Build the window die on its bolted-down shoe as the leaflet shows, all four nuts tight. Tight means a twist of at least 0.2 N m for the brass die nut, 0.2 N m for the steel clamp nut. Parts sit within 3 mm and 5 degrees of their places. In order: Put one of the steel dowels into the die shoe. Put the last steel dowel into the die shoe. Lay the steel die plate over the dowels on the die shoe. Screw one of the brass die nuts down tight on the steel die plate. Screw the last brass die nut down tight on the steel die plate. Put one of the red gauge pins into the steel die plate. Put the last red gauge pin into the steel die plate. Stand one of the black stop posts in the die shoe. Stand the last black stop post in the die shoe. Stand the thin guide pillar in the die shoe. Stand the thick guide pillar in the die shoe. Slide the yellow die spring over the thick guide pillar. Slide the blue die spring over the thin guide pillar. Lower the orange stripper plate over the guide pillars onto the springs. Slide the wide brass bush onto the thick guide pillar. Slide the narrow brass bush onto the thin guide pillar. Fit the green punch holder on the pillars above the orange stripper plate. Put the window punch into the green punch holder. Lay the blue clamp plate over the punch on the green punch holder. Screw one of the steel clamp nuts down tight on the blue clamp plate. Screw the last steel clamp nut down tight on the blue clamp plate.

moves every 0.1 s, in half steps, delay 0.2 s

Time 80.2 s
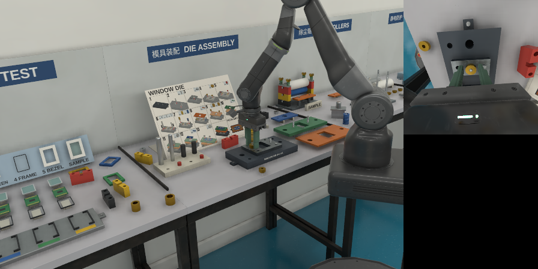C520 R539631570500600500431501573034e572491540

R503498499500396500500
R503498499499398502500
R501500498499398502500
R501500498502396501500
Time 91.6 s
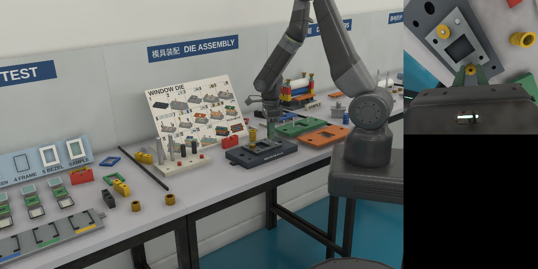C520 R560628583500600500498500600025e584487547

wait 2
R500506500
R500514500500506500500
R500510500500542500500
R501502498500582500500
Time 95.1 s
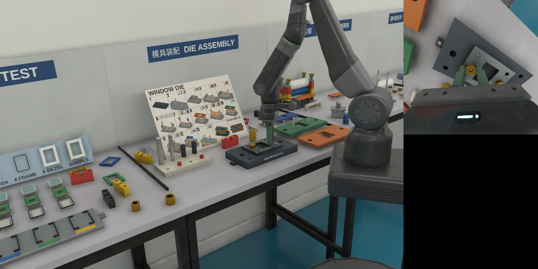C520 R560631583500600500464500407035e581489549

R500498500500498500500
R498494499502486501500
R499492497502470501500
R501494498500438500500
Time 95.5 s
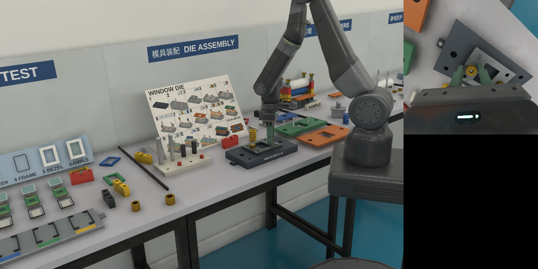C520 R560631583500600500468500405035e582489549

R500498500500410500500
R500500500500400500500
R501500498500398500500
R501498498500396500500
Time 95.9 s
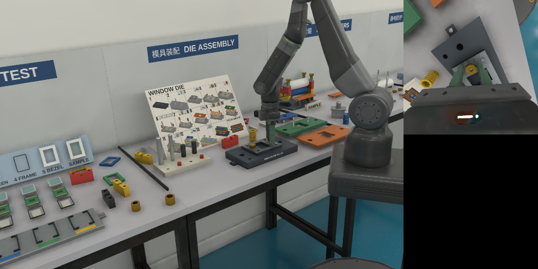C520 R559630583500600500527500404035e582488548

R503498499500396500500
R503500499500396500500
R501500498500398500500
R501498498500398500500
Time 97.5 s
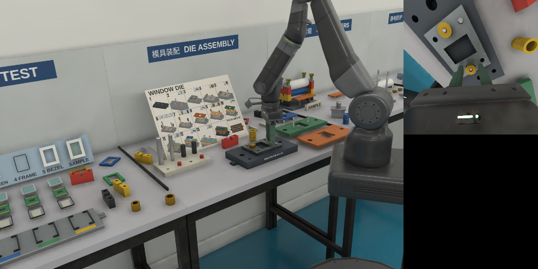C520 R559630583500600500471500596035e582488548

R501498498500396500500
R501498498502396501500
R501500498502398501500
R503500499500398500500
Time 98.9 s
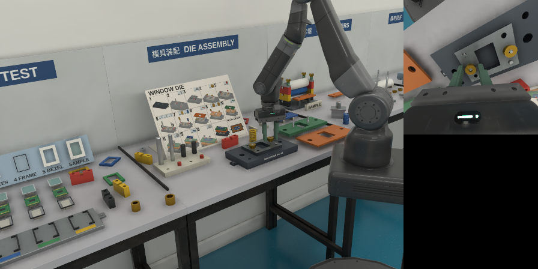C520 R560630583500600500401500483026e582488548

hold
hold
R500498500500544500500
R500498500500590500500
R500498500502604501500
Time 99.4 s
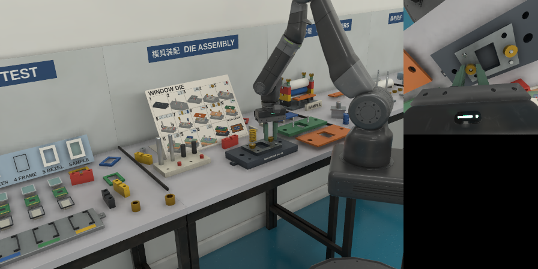C520 R560630583500600500400500497025e582488548

R500498500500604500500
R500498500500606500500
R500498500500606500500
R500498500500606500500
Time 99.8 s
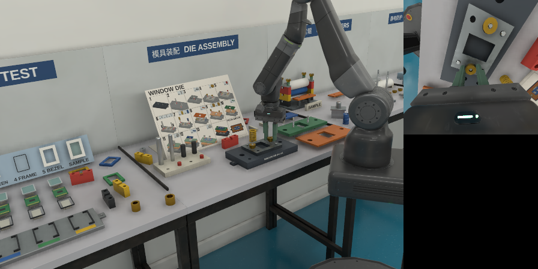C520 R560630583500600500428500569025e582488548

R501498498500606500500
R501498498500606500500
R503498499500606500500
R503498499500606500500
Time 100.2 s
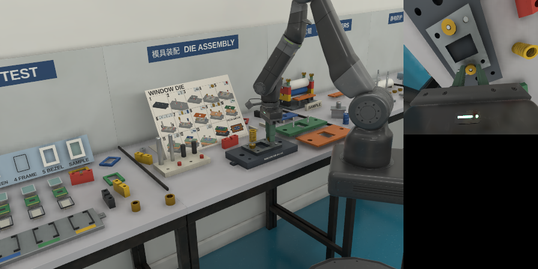C520 R560630583500600500500500600025e582488548

R501498498500606500500
R501498498500606500500
R501498498500606500500
R501498498500606500500
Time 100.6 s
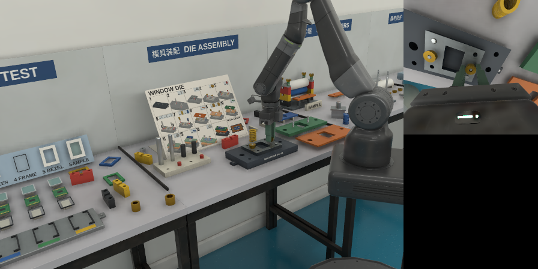C520 R560630583500600500572500569025e582488548

R501498498500606500500
R501498498500606500500
R501498498500606500500
R501498498500606500500
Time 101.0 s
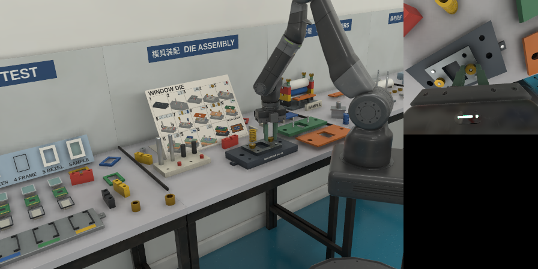C520 R560630583500600500600500495025e582488548

R501498498500604500500
R501498498500604500500
R501498498500606500500
R501498498500606500500
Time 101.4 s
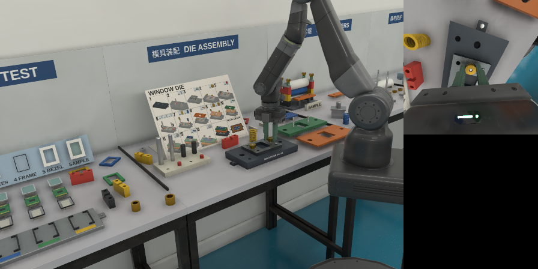C520 R560630583500600500566500425025e582488548

R501498498499606502500
R500498500499606502500
R500498500500598500500
R500498500500562500500
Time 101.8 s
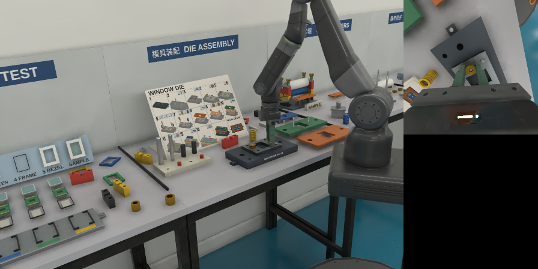C520 R560630583500600500492500400025e582488548

hold
hold
R500498500500500500500
hold
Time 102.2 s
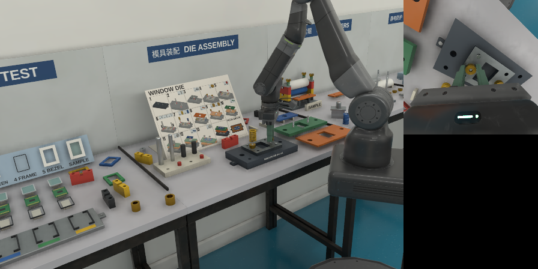C520 R560630583500600500464500407025e582488548

hold
R500498500500498500510
R500498500500498500509
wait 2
R503500499500500500500
hold
R501498498500492500500
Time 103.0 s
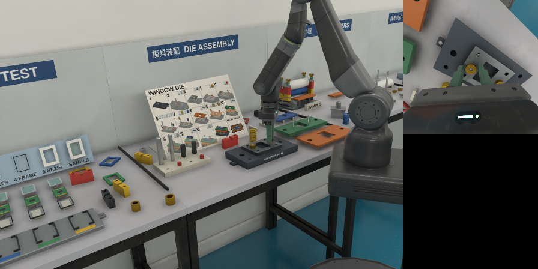C520 R559630583500600500465500406034e582488548

R501498498500456500500
R501500498500416500500
R503500499500398500500
R503498499500396500500
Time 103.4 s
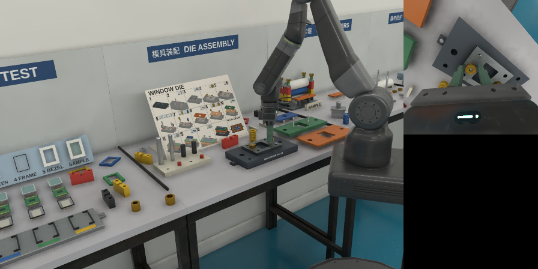C520 R559630583500600500487500401034e582489548

R501498498500396500500
R501500498500394500500
R500500500500394500500
R502498501500396500500
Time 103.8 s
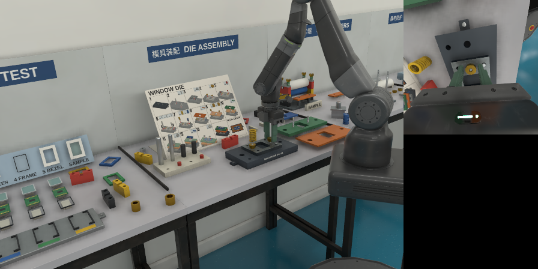C520 R559630583500600500562500422034e582488548

R503498499500396500500
R501498498500394500500
R501500498500394500500
R501500498500396500500
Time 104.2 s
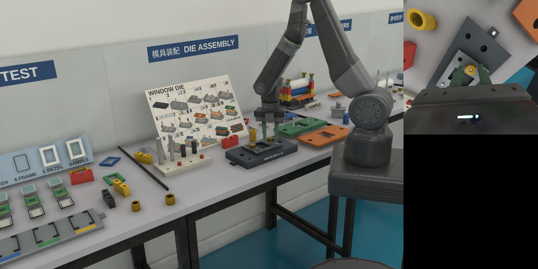C520 R560630583500600500599500490034e582488548

R503498499500396500500
R503498499500396500500
R501500498500396500500
R500500500500394500500
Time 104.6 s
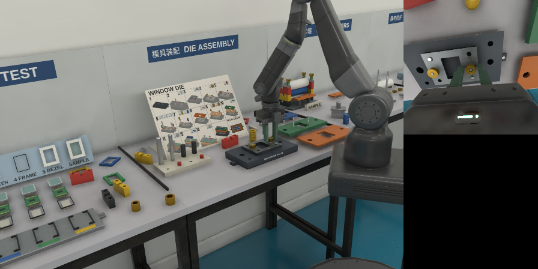C520 R560630583500600500577500564034e582488548

R500498500500394500500
R503498499500396500500
R501498498500396500500
R501500498500394500500
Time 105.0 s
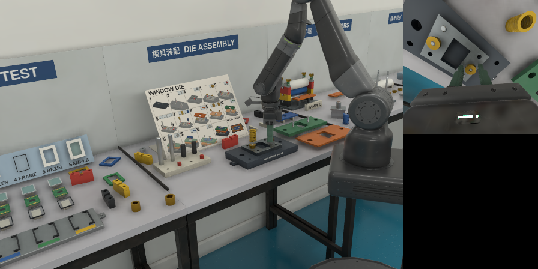C520 R560630583500600500507500600034e582488548

R501500498502394501500
R503500499502396501500
R503498499500396500500
R500498500500396500500
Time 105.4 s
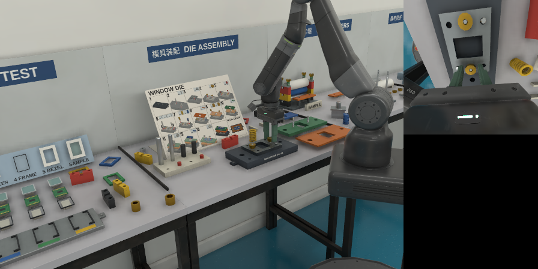C520 R560630583500600500433500574034e582488548

R500498500500394500500
R501500498500402500500
R503500499500440500500
hold
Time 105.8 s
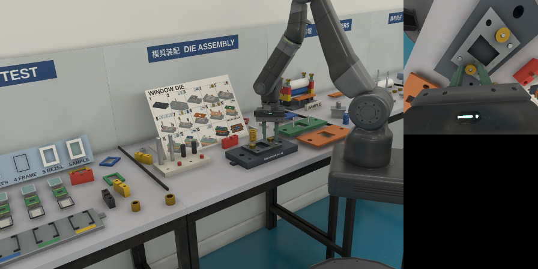C520 R560630583500600500400500505034e582488548

hold
R501498498500500500466
hold
hold
hold
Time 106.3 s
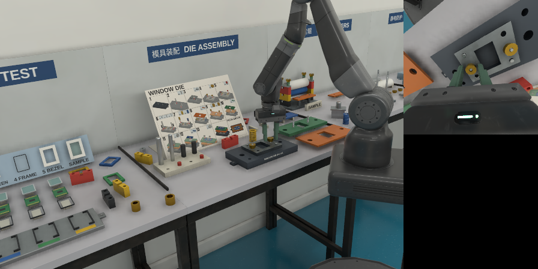C520 R560630583500600500401500487034e582488548

hold
hold
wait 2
R500500500500544500500
R500500500500588500500
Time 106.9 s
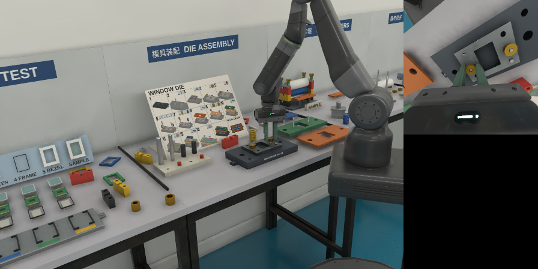C520 R560630583500600500401500487023e582488548

R500500500502604501500
R500500500502604501500
R500500500500604500500
R500500500500606500500
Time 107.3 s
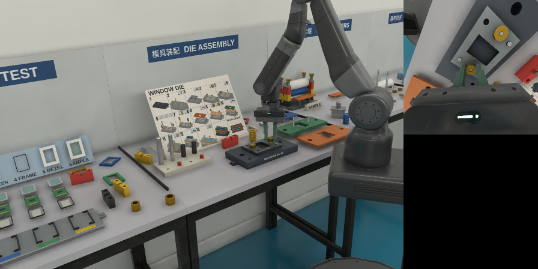C520 R560630583500600500412500548023e582488548

R500500500500606500500
R501500498500604500500
R503500499500604500500
R503500499500606500500
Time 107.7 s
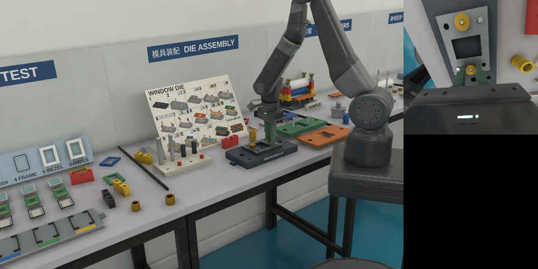C520 R560630583500600500473500596023e582488548

R501500498500606500500
R501500498500604500500
R501500498500604500500
R501500498500606500500
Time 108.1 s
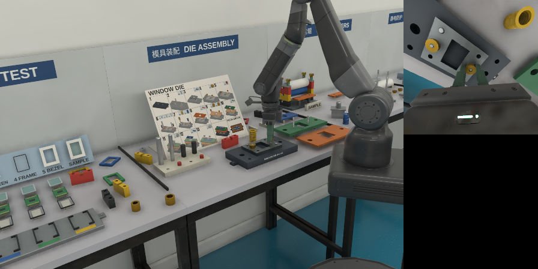C520 R560630583500600500551500586023e582488548

R501500498500606500500
R501500498500604500500
R501500498500604500500
R501500498500606500500
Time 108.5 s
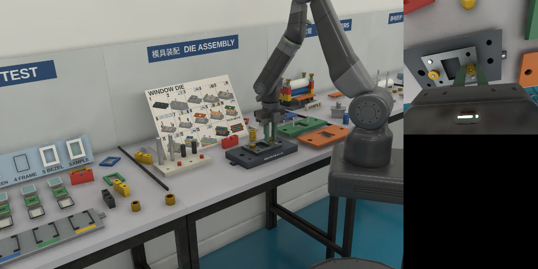C520 R560630583500600500597500524023e582488548

R501500498500606500500
R501500498500604500500
R501500498500604500500
R501500498500606500500
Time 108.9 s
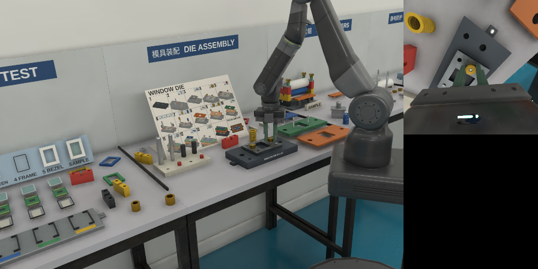C520 R560630583500600500585500447023e582488548

R501500498500606500500
R501500498500604500500
R500500500500604500500
R500500500500598500500
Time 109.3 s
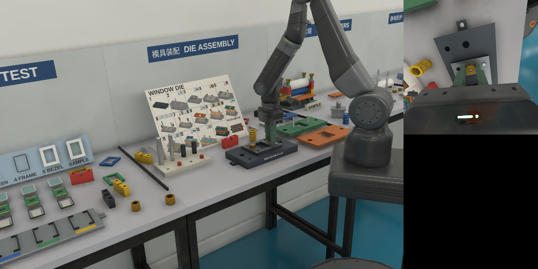C520 R560630583500600500521500402023e581489548

R500500500500562500500
hold
hold
hold
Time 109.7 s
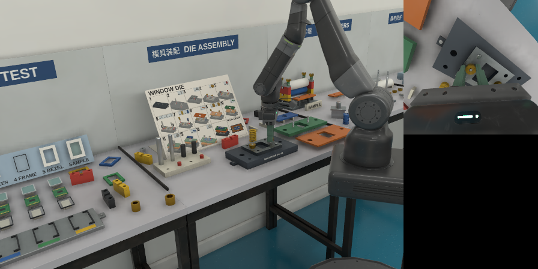C520 R560631583500600500465500406023e581489549

R500500500500500500511
hold
hold
hold
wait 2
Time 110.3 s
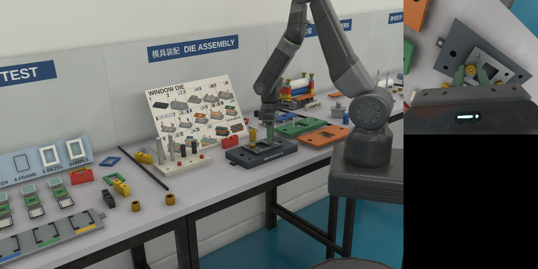C520 R559631583500600500465500406034e581489549

R503498499500476500500
R503498499500434500500
R501498498500406500500
R501500498500398500500
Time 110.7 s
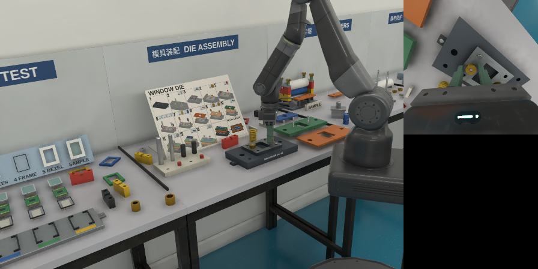C520 R560631583501600500487500401034e581489549

R501500498499398502500
R503498499499398502500
R503498499500398500500
R501500498500396500500
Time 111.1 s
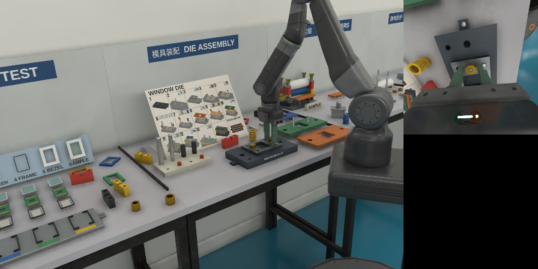C520 R560631583500600500561500420034e582489549

R501500498500396500500
R500498500500398500500
R500498500500398500500
R501500498500396500500
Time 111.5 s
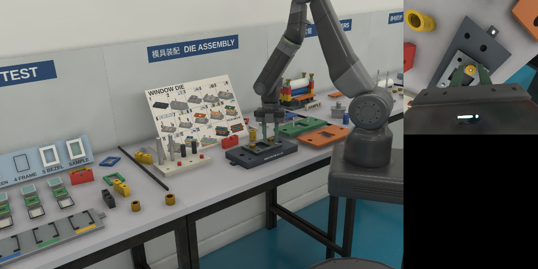C520 R560631583500600500599500487034e582489549

R503500499502396501500
R503498499502398501500
R501498498500398500500
R501500498500396500500
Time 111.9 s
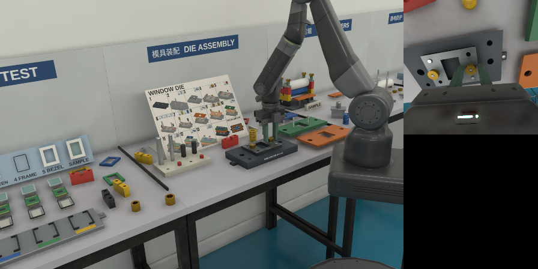C520 R560631583500600500579500561034e582488548

R500500500500396500500
R503498499500398500500
R503498499500398500500
R501498498500398500500
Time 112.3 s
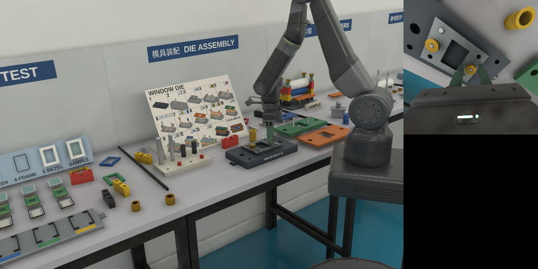C520 R560631583500600500513500599034e582489549

R500500500500396500500
R501500498502396501500
R503498499502398501500
R503498499500398500500
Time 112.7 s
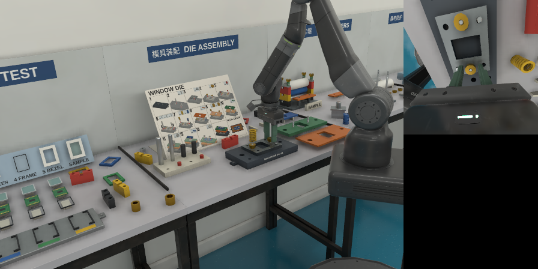C520 R559631583500600500439500579034e581489549

R500500500500398500500
R500500500500396500500
R501498498500396500500
R503498499500398500500
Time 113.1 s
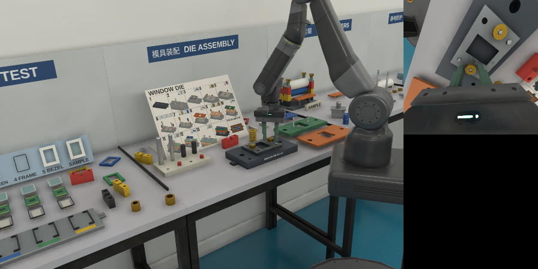C520 R559631583500600500401500513034e581489549

R503500499502420501500
R501500498502462501500
hold
hold
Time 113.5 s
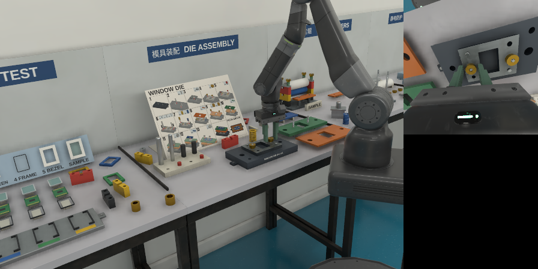C520 R560631583500600500409500458034e581489548

R502498501500500500466
hold
hold
R501500498
hold
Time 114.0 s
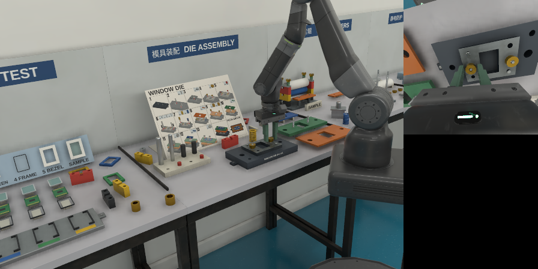C520 R560631583500600500409500458024e581489548

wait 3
R501500498500544500500
R501500498500588500500
R501500498499602502500
R501500498499602502500
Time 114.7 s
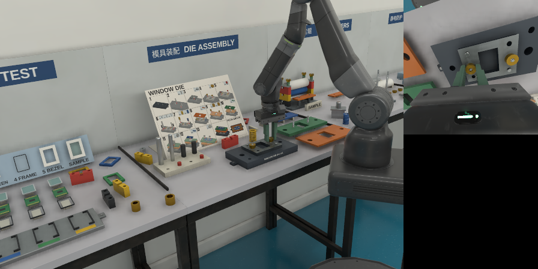C520 R560631583500600500402500480023e581489548

R501500498500604500500
R501500498500604500500
R501500498500602500500
R501500498500602500500
